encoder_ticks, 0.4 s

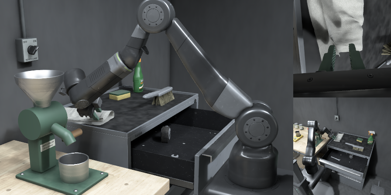R joints -17 50 77 -50 67 31, 668 -23 201, 16 -69 -71, 16 -69 71, 26. Torso joints 485. Camera -150 1022 598, 48 -84 -25, -87 -49 -1
1855,2619,2928,1478,2809,2400,26,485

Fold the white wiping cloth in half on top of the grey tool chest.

1849,2608,2922,1486,2824,2389,66,485
